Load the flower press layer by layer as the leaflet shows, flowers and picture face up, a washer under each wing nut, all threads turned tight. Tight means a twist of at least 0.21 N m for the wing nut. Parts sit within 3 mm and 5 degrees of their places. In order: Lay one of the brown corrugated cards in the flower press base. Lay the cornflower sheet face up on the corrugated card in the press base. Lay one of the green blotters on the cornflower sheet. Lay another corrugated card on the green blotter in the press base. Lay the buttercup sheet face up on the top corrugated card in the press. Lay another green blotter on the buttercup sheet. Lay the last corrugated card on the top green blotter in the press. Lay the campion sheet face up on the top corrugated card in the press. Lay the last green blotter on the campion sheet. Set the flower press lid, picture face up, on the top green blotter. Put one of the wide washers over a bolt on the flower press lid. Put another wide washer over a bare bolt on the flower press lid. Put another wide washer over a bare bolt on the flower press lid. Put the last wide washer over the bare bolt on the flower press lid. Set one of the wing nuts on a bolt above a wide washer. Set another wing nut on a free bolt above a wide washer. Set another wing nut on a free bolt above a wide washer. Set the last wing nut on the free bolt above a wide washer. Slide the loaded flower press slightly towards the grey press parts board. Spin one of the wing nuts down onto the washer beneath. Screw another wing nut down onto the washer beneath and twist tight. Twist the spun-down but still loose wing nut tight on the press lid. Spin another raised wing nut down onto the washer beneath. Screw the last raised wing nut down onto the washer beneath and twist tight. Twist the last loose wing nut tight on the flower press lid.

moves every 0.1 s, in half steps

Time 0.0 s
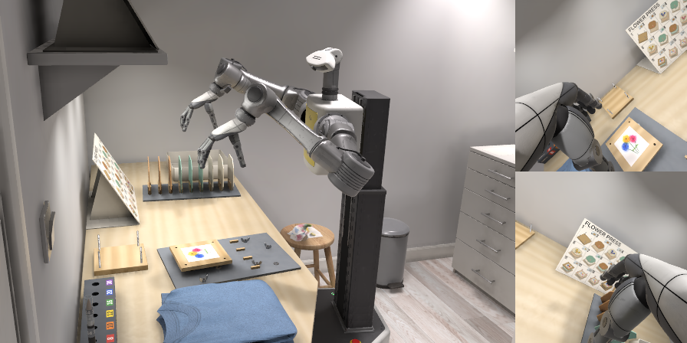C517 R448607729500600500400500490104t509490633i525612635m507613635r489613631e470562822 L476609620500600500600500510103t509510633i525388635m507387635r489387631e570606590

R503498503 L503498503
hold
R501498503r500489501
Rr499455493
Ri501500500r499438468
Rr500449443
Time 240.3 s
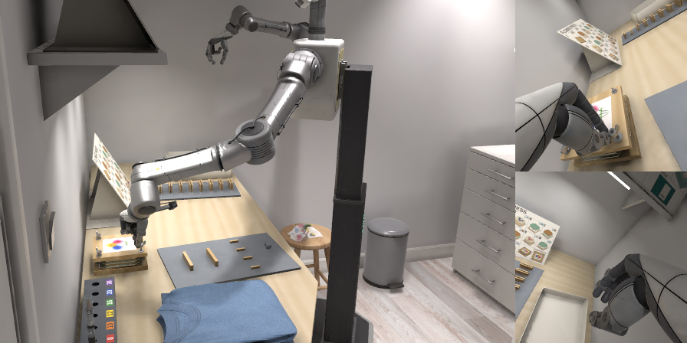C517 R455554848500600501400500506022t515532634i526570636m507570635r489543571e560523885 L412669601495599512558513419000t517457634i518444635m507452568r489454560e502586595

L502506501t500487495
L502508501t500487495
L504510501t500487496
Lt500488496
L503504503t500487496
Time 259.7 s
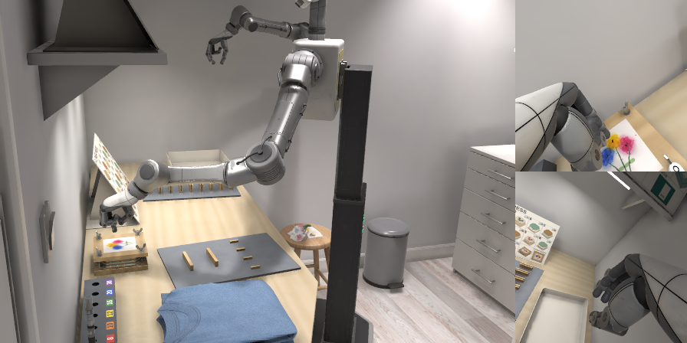C517 R456554848500600501400500506022t515532634i526570636m507570635r489543571e559523885 L391664613488599506596511524000t522453587i519452633m507453580r489456571e510604605

L480506495499452508500
L479506495500452513500
L477508494499452515500
L477510494500454517500
L477512494500454519500
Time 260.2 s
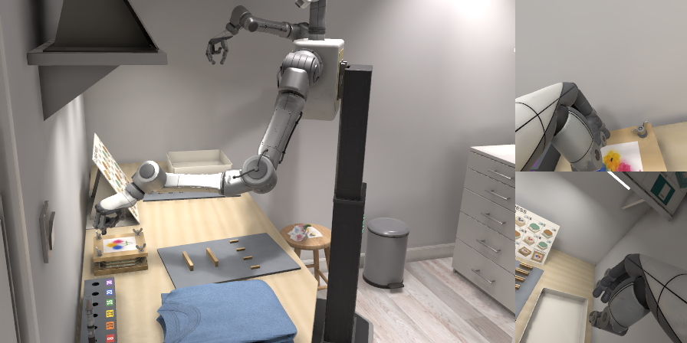C517 R456554848500600501400500506022t515532634i526570636m507570635r489543571e560523885 L384665611475597501578520559000t522453587i519452633m507453580r489456571e506620624

L474512495499454521500
L476512496499454521500
L478510496500458519500
L487508500500474511500
L498504499499490504500
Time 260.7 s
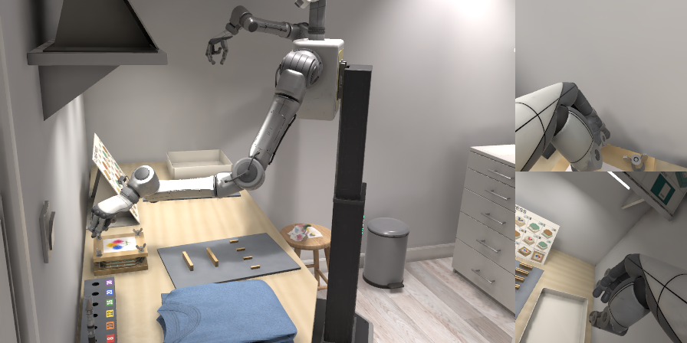C517 R455554848500600501400500506022t515532634i526570636m507570635r489543571e560523885 L377668610461591490547530583000t522453587i519452633m507453580r489456571e497625642

hold
hold
L503500499
hold
hold
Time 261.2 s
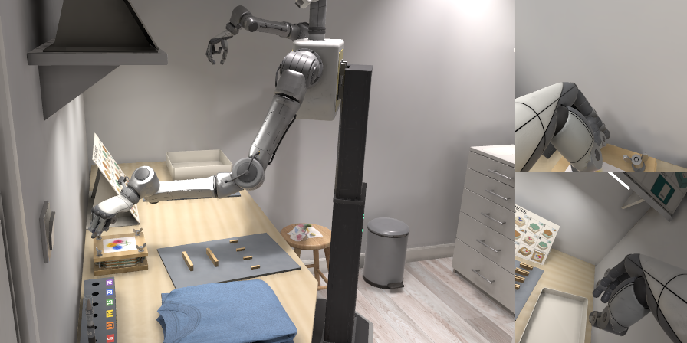C517 R456554848500600501400500506022t515532634i526570636m507570635r489543571e560523885 L377668610461591489547530583000t522453587i519452633m507453580r489456571e497625643

hold
hold
L503500497
hold
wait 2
L496510499
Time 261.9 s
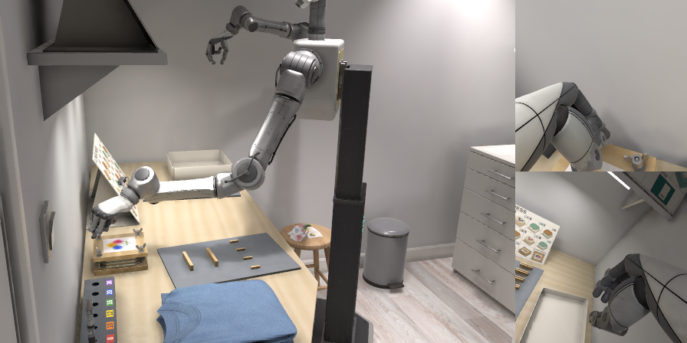C517 R456554848500600501400500506022t515532634i526570636m507570635r489543571e560523885 L377668609461591489547530583000t522453587i519452633m507453580r489456571e497625643

L491524495
L489530494
L489528494500498500500
L494522498
L503516499
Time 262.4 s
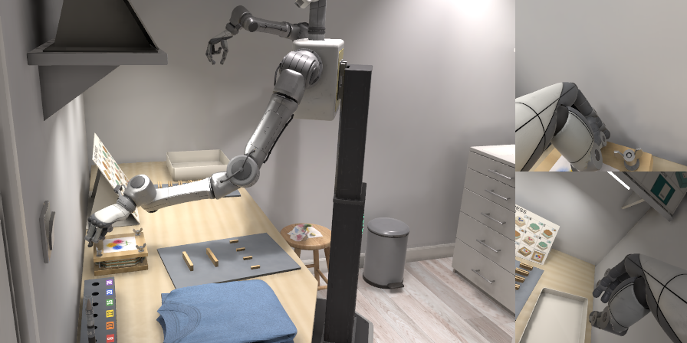C517 R456554848500600501400500506022t515532634i526570636m507570635r489543571e560523885 L374675608461591488546530583000t522453587i519452633m507453580r489456571e493624645

L506508500
L508502501
L513500500i499498501
L519500500i499497501
L527500501i499497501
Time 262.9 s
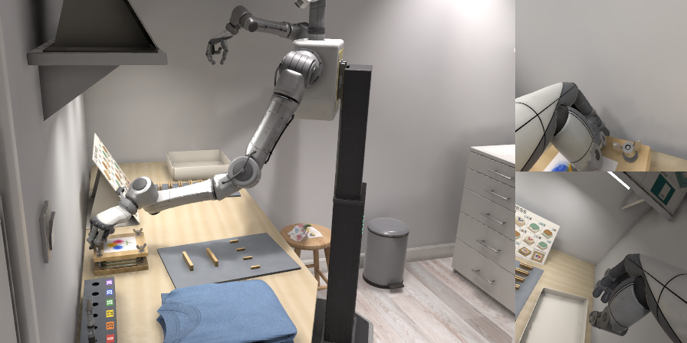C517 R455554848500600501400500506022t515532634i526570636m507570635r489543571e560523885 L376677609461591488546531583000t522453587i519449634m507453580r489456571e495625645

L531500502
L531500502e524508492
L529500502
L525500500i501504499
L521500501
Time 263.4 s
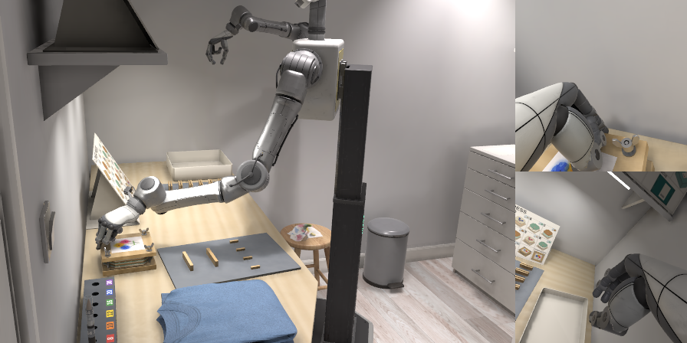C517 R456554848500600501400500506022t515532634i526570636m507570635r489543571e560523885 L382676610461591488546531583000t522453587i518444636m507453580r489456571e501627643

L515500501i501505498
Li500506498
Li500505498
Li500506498
Li501506498
L510500501i501507498
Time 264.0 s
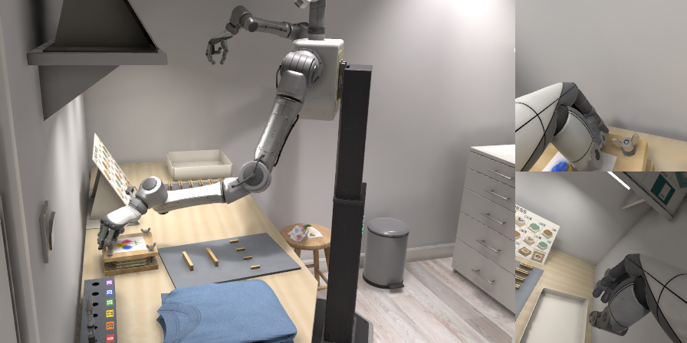C517 R455554848500600501400500506022t515532634i526570636m507570635r489543571e560523885 L383677610461591488546531583000t522453587i518444636m507453580r489456571e503628643

L514500503i501508498
L516500503
L516500503i501510497
L512500502
Li502511496
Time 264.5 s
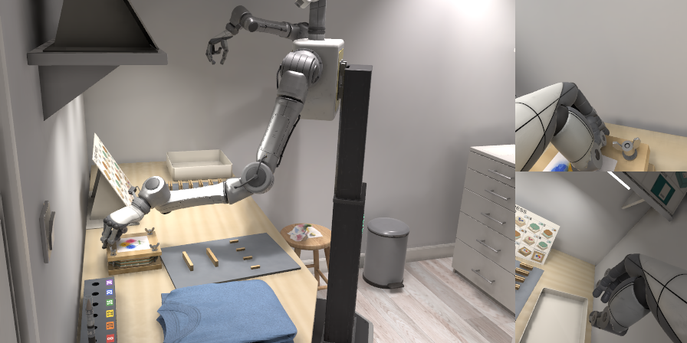C517 R456554848500600501400500506022t515532634i526570636m507570635r489543571e560523885 L385677610461591488546531583000t522453587i519449634m507453580r489456571e505629643

hold
hold
L502474501
L502448501
L509426503501506498500i501505498
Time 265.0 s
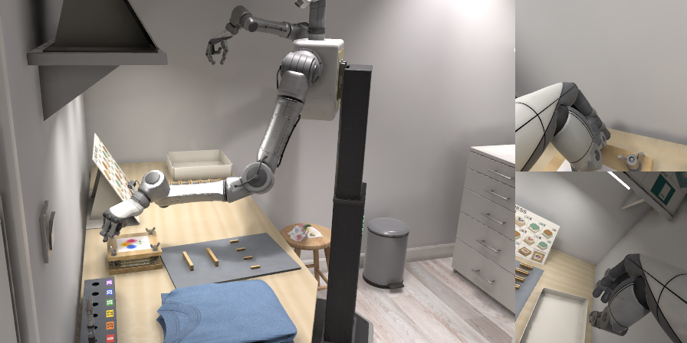C517 R456554848500600501400500506022t515532634i526570636m507570635r489543571e560523885 L386669611461591489547530583000t522453587i520454633m507453580r489456571e505629642

L518416509499514496500i499496501e518492466
L529418514497526490500i499495502e531488449
L538426520497536484500i499495502e535482436
L544432526496542482500i500498501e537474426
L545432529496546482500i500499500e533462420
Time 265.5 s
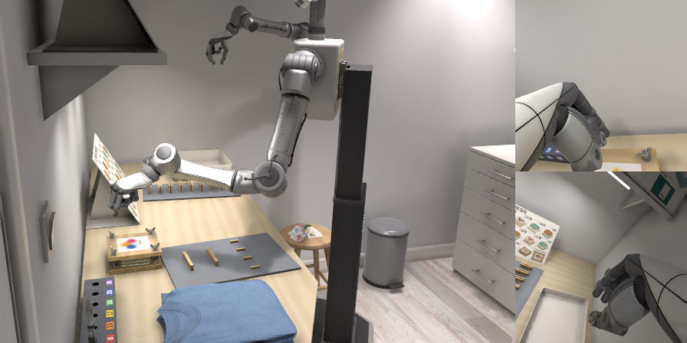C517 R456554848500600501400500506022t515532634i526570636m507570635r489543571e560523885 L395649617470595496572526564000t522453587i519449634m507453580r489456571e515625628

L545434529496546482500i500499500e526454420
L545434529496546482500e519446417
L544434531497546480500i500501500
L546434531497546480500
L545434529497546480500i499500500
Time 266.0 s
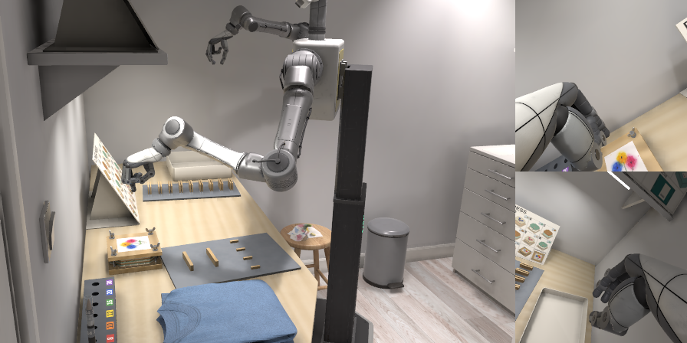C517 R456554848500600501400500506022t515532634i526570636m507570635r489543571e559523885 L408632625486599500595513527000t522453587i519449634m507453580r489456571e520610607

L545434529497546480500i500499500
L544432531498546482500
L543440528498542482500
L527462518498528487500i500498501
L511482506
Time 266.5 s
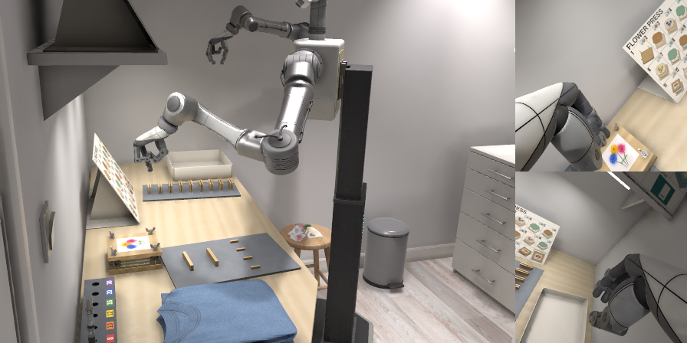C517 R456554848500600501400500506022t515532634i526570636m507570635r489543571e559523885 L417619632500600499600500494000t522453587i519451634m507453580r489456571e520592593

L501494498
L501498498502500501500i499499500
hold
hold
hold
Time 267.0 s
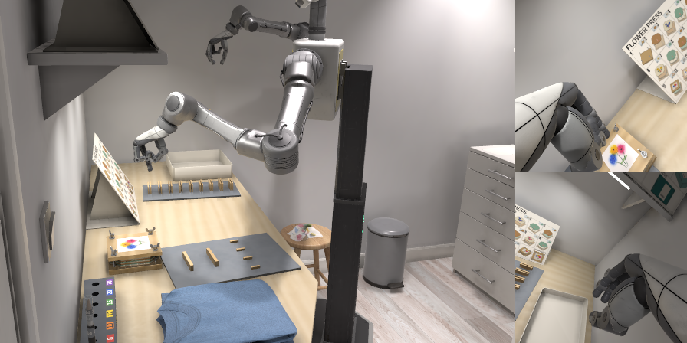C517 R456554848500600501400500506022t515532634i526570636m507570635r489543571e559523885 L417618632500600500600500493000t522453587i519451634m507453580r489456571e520592592

Rt501507500i501514501m500505502r500500501 Li500498501
Rt505530495i503540498m500525505r500499517
Rt511556480i502562486m499559499r497527551
Rt513560469i501565470m498581477r493583549
Rt509541474i500537478m498563471r493604515
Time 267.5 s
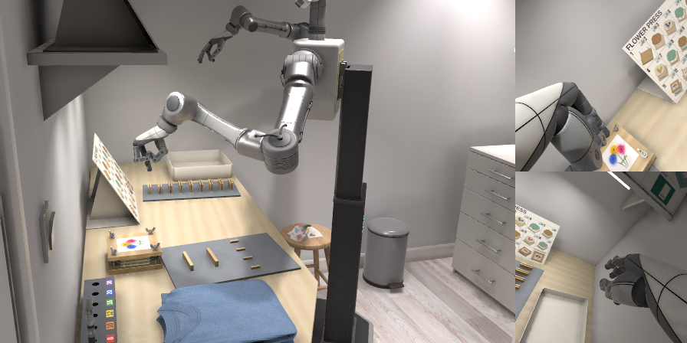C517 R456554848500600501400500506037t527592612i529644616m506647626r484600631e559523885 L417618632500600500600500493000t522453587i519449634m507453580r489456571e520592593

Rt504517487i500516487r496576485
Rt501506494i500506494m499504496r499532481
Rt500500498i496492507m499489509r500509491
Rt498487500i490460526m499451523r501478513
Rt495468495i491425529m500405503r504422515
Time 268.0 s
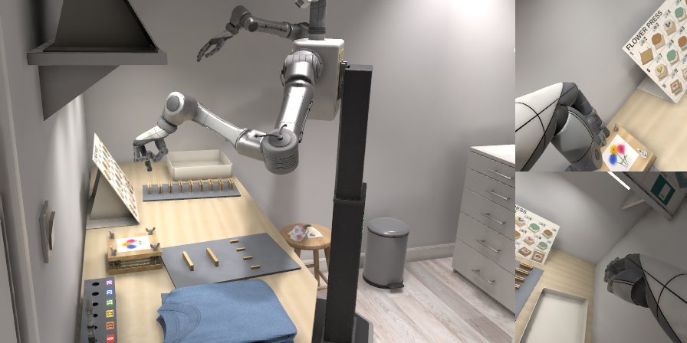C517 R456554848500600501400500506013t529596603i521625629m504626634r482635621e559523885 L417618632500600500600500493000t522453587i519449634m507453580r489456571e520592593

Rt493451487i494422515m502405461r507398477
Rt495462485i499445501m503444445r506426448
Rt498483486i501473497r503474452
Rt499493494
Ri500497499r501500493
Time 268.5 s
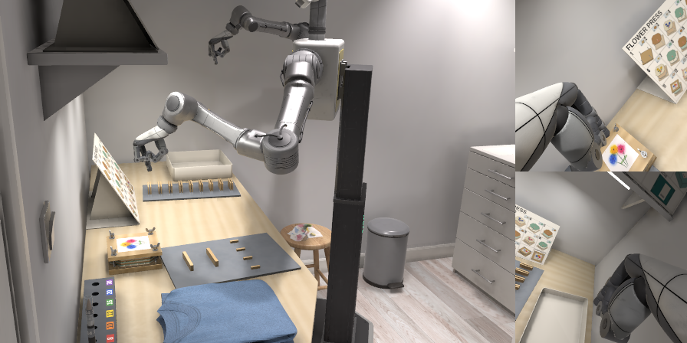C517 R456554848500600501400500506000t523550588i518558636m507547581r489544573e559523885 L417618632500600500600500493000t522453587i519449634m507453580r489456571e520592593

Rt500497498i501494498m500500499 B500501501
Rr500500499 B497508509
Ri500497499 B492520523
B487533537
B482543549
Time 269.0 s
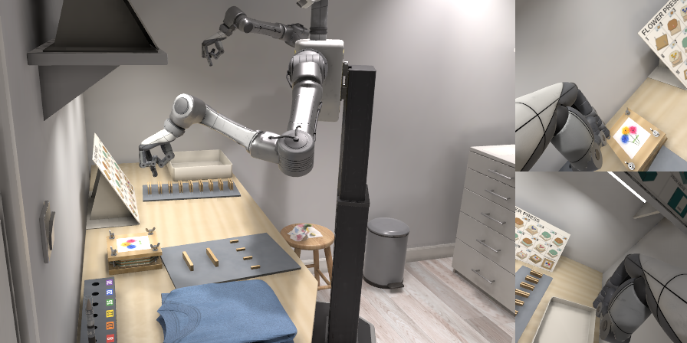C517 R448554829500600500400500498000t523548587i519552634m507547580r489543571e551523875 L427618610500600499600500501000t522453587i519449634m507453580r489456571e530592581

Ri500499500 B478550557
B477553560
B478551559
B481545552
B485535541
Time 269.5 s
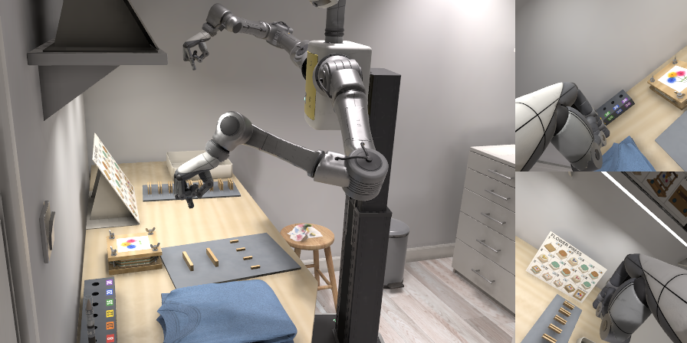C517 R437553774500600501402500479000t523548587i519551634m507547580r489543571e527523839 L460619556500600501598500521000t522453587i519449634m507453580r489456571e569592548

B491522527
B496509512
hold
hold
L502498501
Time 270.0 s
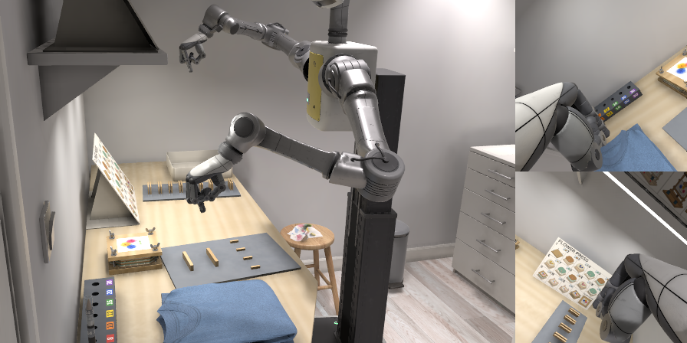C517 R435554764500600500403500474000t523548587i519551634m507547580r489543571e522523831 L468618547500600500597500526000t522453587i519449634m507453580r489456571e578592542

hold
hold
hold
hold
hold
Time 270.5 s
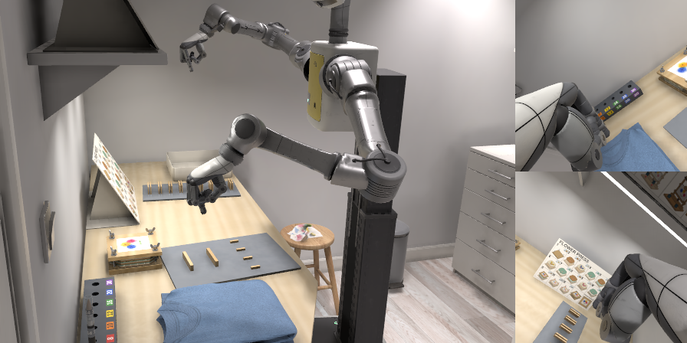C517 R436554762500600501403500474000t523548587i519551634m507547580r489543571e522523831 L469618545500600500597500526000t522453587i519449634m507453580r489456571e579592542

hold
hold
R504504499e496510499 L504506499e498508499
R504516499e496522499 L504518499e498520499
R503530499e496536499 L503530499e496532501
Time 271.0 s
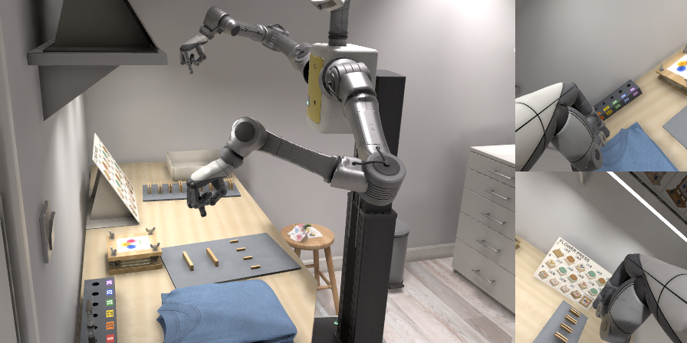C517 R436556763500600501403500474000t523548587i519551634m507547580r489543571e522525831 L469620546500600500597500526000t522453587i519449634m507453580r489456571e579594542

R502542501e496544501 L500540500e496540501
R501554503e497548501 L499552502e499548504
R502548501e498544499 L501546503e499546502
R504542501e498544499 L504542501e498544499
R504542499e496548499 L504542499e498544499
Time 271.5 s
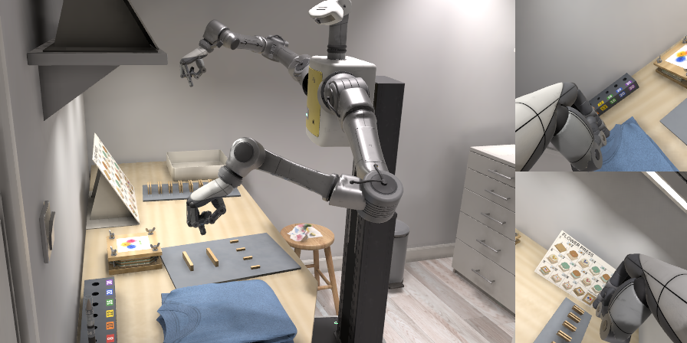C517 R435570763500600501403500474000t523548587i519551634m507547580r489543571e522537831 L469634546500600500597500526000t522453587i519449634m507453580r489456571e579606542

R504542499e496548499 L504542499e497544501
R502538501e496544499 L502538501e496542501
R502540501e496544499 L502540501e496542501
R502538501e496546499 L502538501e496540499
R504538501e496546499 L502538501e496540499
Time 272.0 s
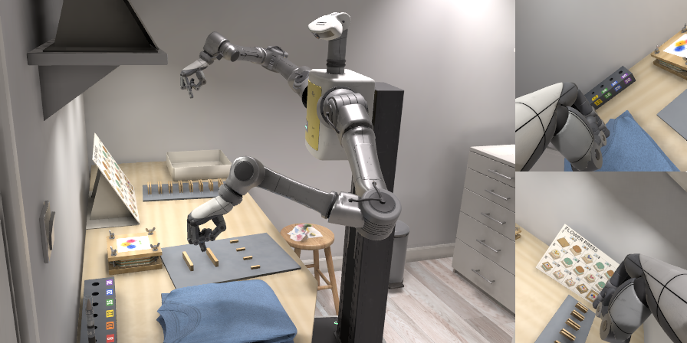C517 R435580763500600501403500474000t523548587i519551634m507547580r489543571e522548831 L469645546500600500597500526000t522453587i519449634m507453580r489456571e579618542

R504540501e496546499 L502540501e496542501
R504538501e496544499 L502538501e496542501
R502530501e494542498 L502530501e495536496
R502518501e494530498 L502516501e495524496
L502504501
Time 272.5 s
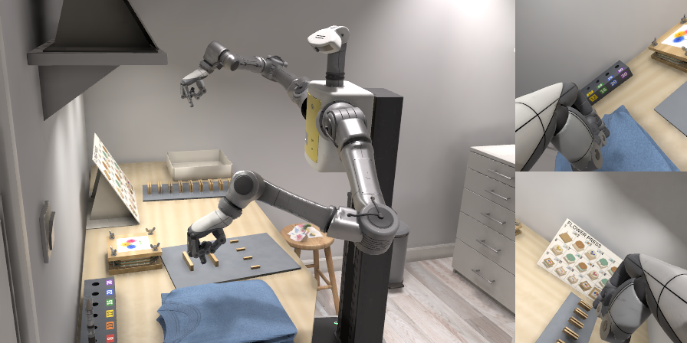C517 R435589763500600501403500474000t523548587i519551634m507547580r489543571e522559831 L469654546500600500597500526000t522453587i519449634m507453580r489456571e578627542

hold
hold
hold
hold
R500500500
R495502496497498501500
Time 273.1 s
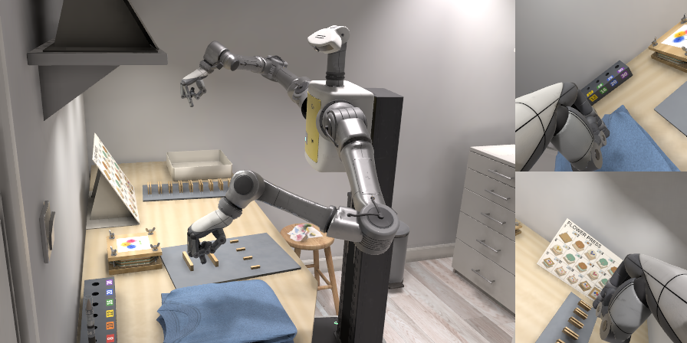C517 R435589763500600501403500474000t523548587i519551634m507547580r489543571e522559831 L469654546500600500597500526000t522453587i519449634m507453580r489456571e578627542

R483506488496496501500
R470512477493494502500
R454518462488490504500
R440526449485486505500e440546479
R430534433483484505500e427552468
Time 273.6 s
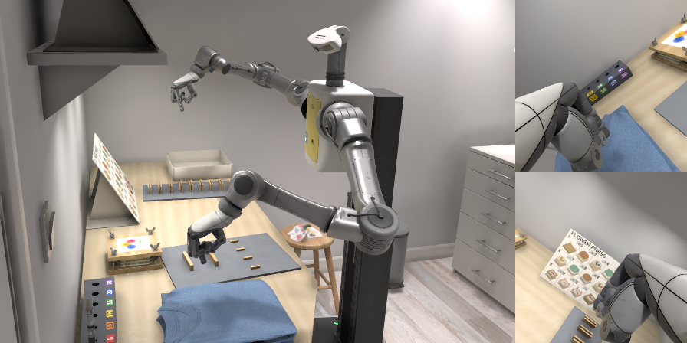C517 R425594754498600492406496466000t523548587i519551634m507547580r489543571e511567828 L469654546500600500597500526000t522453587i519449634m507453580r489456571e578627542

R424540416483484507500e417562458
R421546400482482509500e408568442
R421552381484478509500e406570429
R427558366486476510500e409570417
R435562349486476510500e411568403
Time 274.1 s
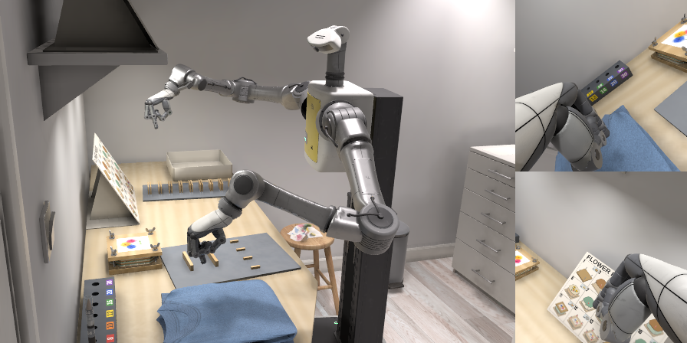C517 R403607724497597477414485450000t523548587i519551634m507547580r489543571e486584810 L469654546500600500597500526000t522453587i519449634m507453580r489456571e578627542

R447564337488476511500e417564392
R462562332491476514500e426558385
R475558330495476515500e437552380
R489554333495476515500e447546379
R501548341497478514500e460540384
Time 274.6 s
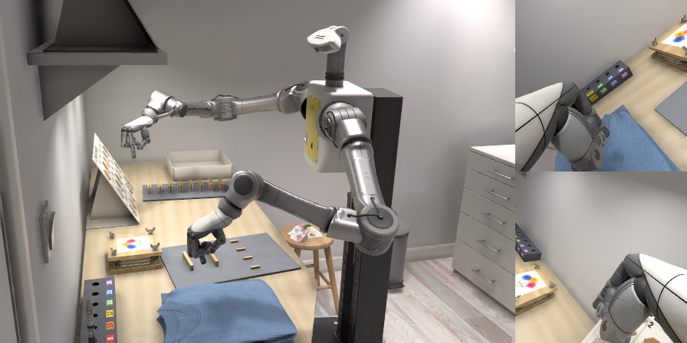C517 R393622683495595470428475435000t523548587i519551634m507547580r489543571e468598780 L469654546500600500597500526000t522453587i519449634m507453580r489456571e579627542

R513542356497480514500e469532391
R519532375497482514500e480524408
R520526401498486512500
R518518426499488508500
R513512452500492506500
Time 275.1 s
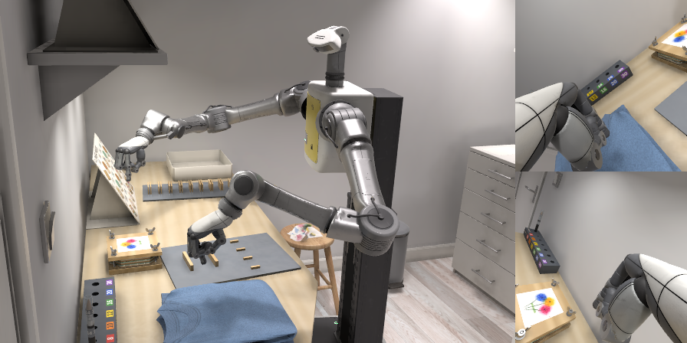C517 R396633647490594468444468423000t523548587i519551634m507547580r489543571e462604757 L469654546500600500597500526000t522453587i519449634m507453580r489456571e579627542

R508504477
R506500496
hold
hold
hold
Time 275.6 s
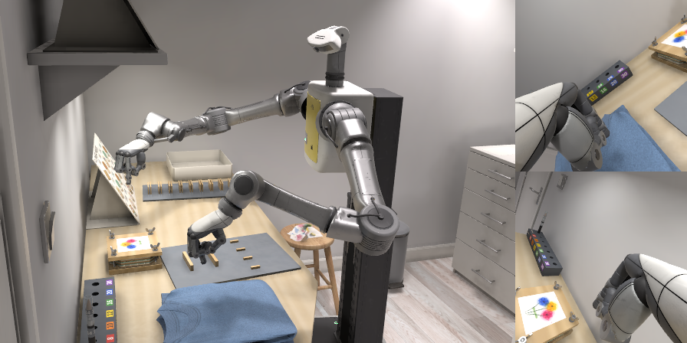C517 R397634644489594468446467423000t523548587i519551634m507547580r489543571e462605754 L469654546500600500597500526000t522453587i519449634m507453580r489456571e579627542

R507538479 L475500536500506500500
R513576456 L447502572500510500500
R516594448 L434502585500512500500
R516592450 L436502584500512500500
R517590451499500502500 L438500586500512500500
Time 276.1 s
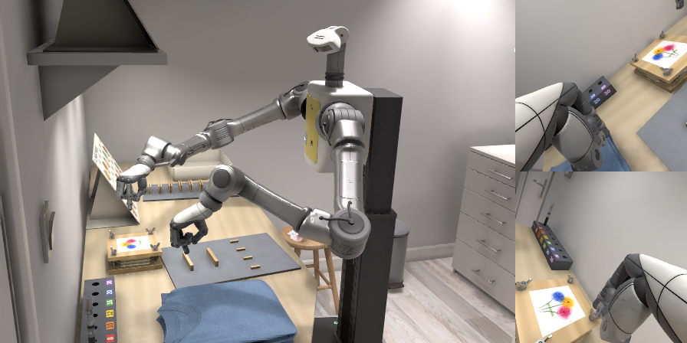C517 R400652633490594468446468422000t523548587i519551634m507547580r489543571e466616744 L456655562500600500598500518000t522453587i519449634m507453580r489456571e562631544

R518586455 L440500585499512502500
R514580471 L438500584501512503500
R508570488499500502500 L438500584502512501500
R503554499 L438500586500514500500
R501538503 L438502584499514502500
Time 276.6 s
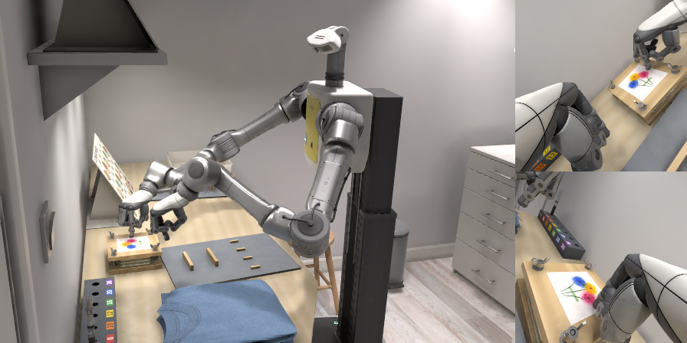C517 R402674626489594468446467422000t523548587i519551634m507547580r489543571e471626734 L436656587501600500600499504000t522453587i519449634m507453580r489456571e539636552

R504530501 L438502584501512503500
R506532502i500501500 L442508579502512501500
R503536503 L454532558500512500500
R502536501i500501500 L468552535500510500500
Ri500502501 L484540516501506503500
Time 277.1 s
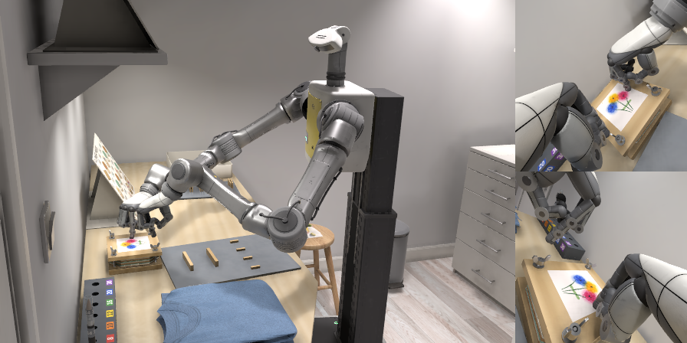C517 R402674626488593466447465423000t522547587i519551634m507547580r489543571e472627733 L424663603501600500600499494000t522453587i519449634m507453580r489456571e524639563

R504536501 L493516502
hold
hold
Ri500501500 L498502499
hold
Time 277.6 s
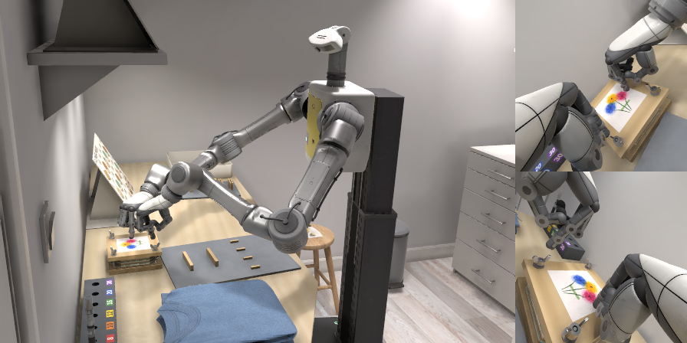C517 R402674626487593465447464423000t523548587i519552635m507547580r489543571e472627733 L424664603500600500600500494000t522453587i519449634m507453580r489456571e525640564

hold
Ri499502501
Ri499504501
Ri499502501 L497502497
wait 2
Ri500499500
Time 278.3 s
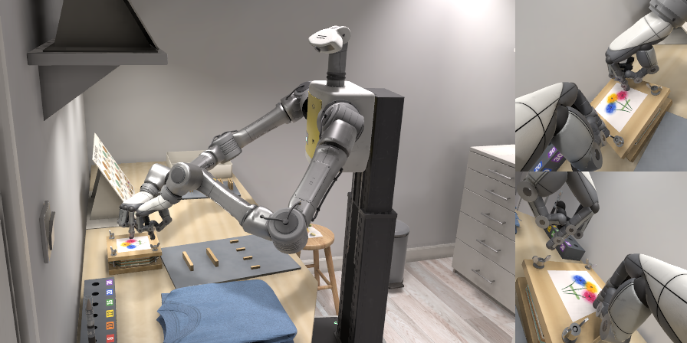C517 R402674626488593466447464423000t523548587i518552635m507547580r489543571e472627733 L424664603499600500600501494000t522453587i519449634m507453580r489456571e525640564

L498500499
L501502509501502498500
Ri500501500 L507504528
Ri500502501 L509512535
L505524521
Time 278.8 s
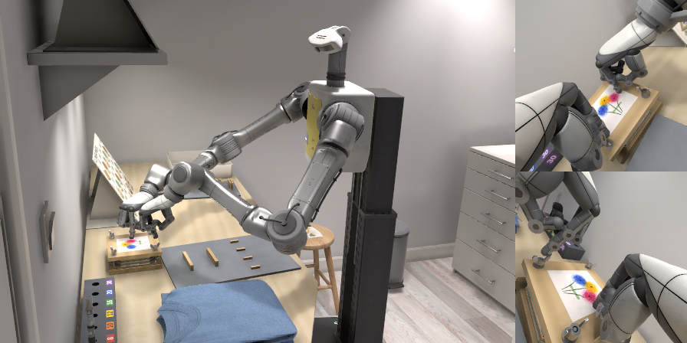C517 R402674626488593466447464423000t522548587i519551634m507547580r489543571e472627733 L425666608500600500600500493000t522453587i519449634m507453580r489456571e524642566

L501530504
L498528499
L505520498
L517510493
Ri499502501 L533502486
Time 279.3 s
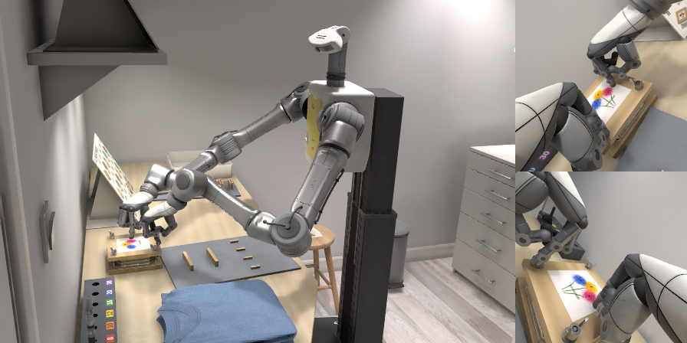C517 R402674626488593466447464423000t522548587i519552634m507547580r489543571e472627733 L428671608500600500600500493000t522453587i519449634m507453580r489456571e527644566

L545500474
L528502457
Ri500501500 L483502435
L447502445
L444502491
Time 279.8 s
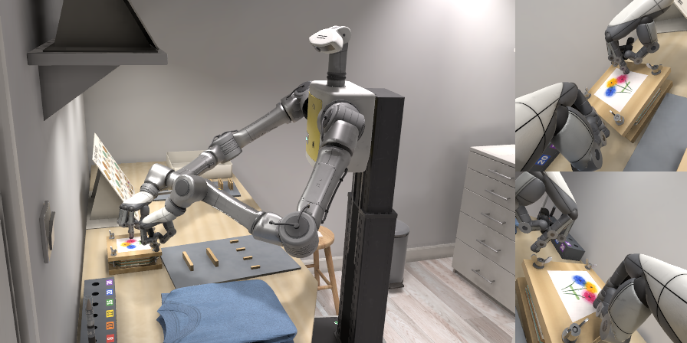C517 R402674626487593466447464423000t523548587i519552634m507547580r489543571e472627733 L426671596500600500600500493000t522453587i519449634m507453580r489456571e532641561

Ri499503501 L456500529
L471498539
L485500537
Ri499502501 L497502533
Ri500501500 L508502531i499499500
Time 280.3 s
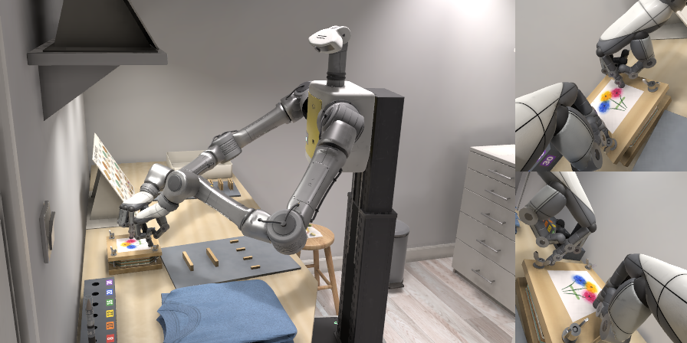C517 R402674626488593466447464423000t523548587i519552635m507547580r489543571e472627733 L422671605500600500600500493000t522453587i519448635m507453580r489456571e524642567

Ri500499500 L518502528
Ri500502500 L527502518
Ri500501500 L535502504i500499500
L541502487
Ri499504502 L548502472
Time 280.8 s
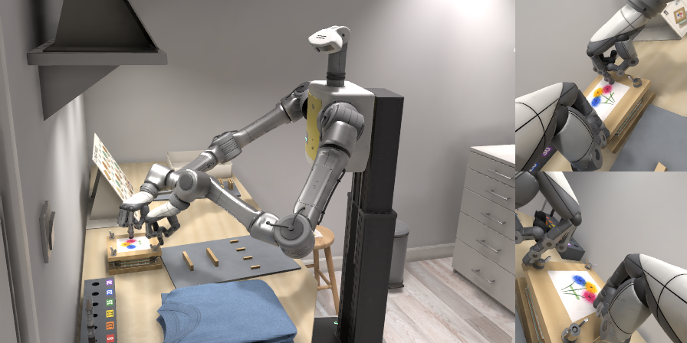C517 R402674626488593465447464423000t523548587i518553634m507547580r489543571e472627733 L431671607500600500600500493000t522453587i519450634m507453580r489456571e530645566

L529502455
Ri499503501 L480502436i499498501
Ri500501500 L447502447
L444502491
L456500527
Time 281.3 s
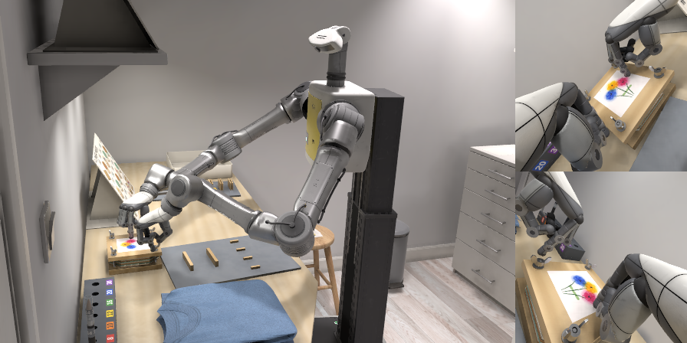C517 R402674626487593465447464423000t523548587i519552634m507547580r489543571e472627733 L425672597501600501600499493000t522453587i519448635m507453580r489456571e529641562

Ri499504501 L470498536
Ri500498499 L485500535
Ri499503501 L497502533
Ri501496499 L508502532
Ri501495498 L520500528i500501500
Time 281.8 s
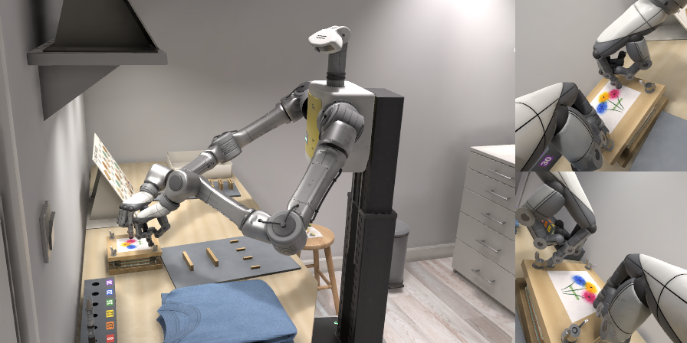C517 R402674625487593466447464423000t523548587i519552634m507547580r489543571e472627733 L422671606500600500600500493000t522453587i518446635m507453580r489456571e524643567

Ri501494498 L529502519
Ri500497499 L532502505i501504499
Ri501492497 L538502488i501504499
Ri501494498 L548502472i501504499
Ri501493497 L531502456i500504499
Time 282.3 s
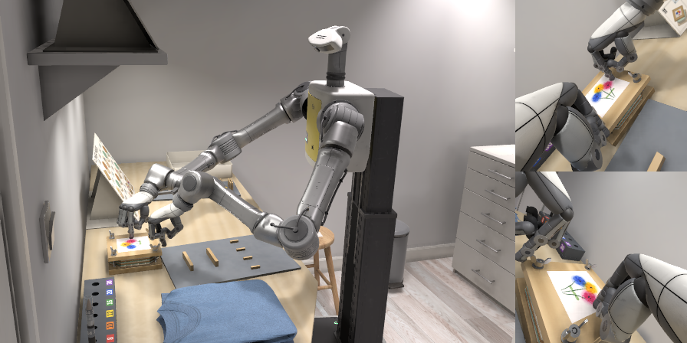C517 R402674625487593465447464423000t523548587i519551634m507547580r489543571e472627733 L433671605500600500600500493000t522453587i519449634m507453580r489456571e532645564

Ri502491496 L482502436i500501500
Ri502490496 L447502447i500499500
L443500493
Ri502489495 L456498529
Ri502489495 L471498539
